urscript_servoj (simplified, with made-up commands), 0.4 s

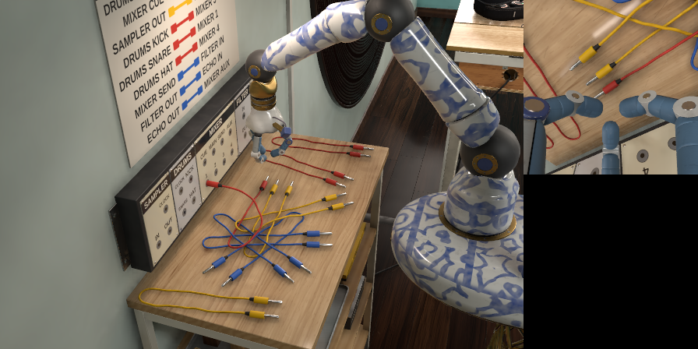R joints 6 36 -1 88 -2 56 -31, 576 -66 113, 1 -3 -100, 90 44 0, 20, tips 0 -18 133, 16 9 132, -15 9 132. Torso joints 582. Base. Camera 90 1079 896, 33 -76 -56, -93 -37 -5
servoj([0.1014, 0.6251, -0.0147, 1.5326, -0.0270, 0.9691, -0.5498])
rq_move(219)
set_thumb([0.000, -0.018, 0.133])
set_index([0.016, 0.009, 0.132])
set_middle([-0.015, 0.009, 0.132])
set_torso([0.582])
set_base([0.000, 0.000, 0.0000])

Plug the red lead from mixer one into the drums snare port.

servoj([0.1124, 0.7108, -0.0439, 1.4009, 0.0347, 1.0329, -0.4159])
set_index([0.016, 0.010, 0.133])
set_middle([-0.016, 0.009, 0.133])
set_base([0.000, 0.000, -0.0003])
